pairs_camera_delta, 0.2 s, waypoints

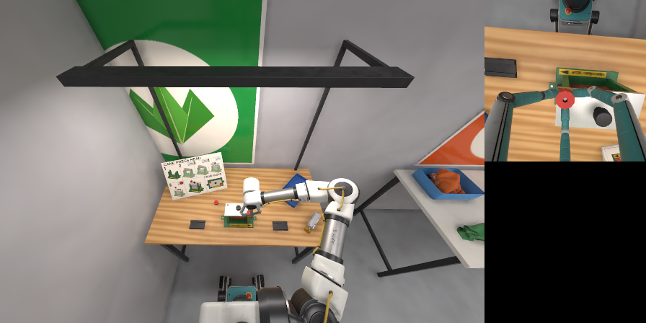R 44 313 990, 0 65 76, -89 -34 30, 27, tips 0 -21 198, 18 10 199, -17 10 199. Base. Camera 1114, 0 -66 -76

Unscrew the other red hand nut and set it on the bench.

position x=+0 y=+0 z=-1 rotation rx=-0.2 ry=-25.6 rz=-29.4 grip=-15 thumb thumb_x=+0 thumb_y=+13 thumb_z=-4 index index_x=-17 index_y=-13 index_z=-7 middle middle_x=+20 middle_y=-8 middle_z=-7 | base forward=+0 left=+0 turn_left=+0.0
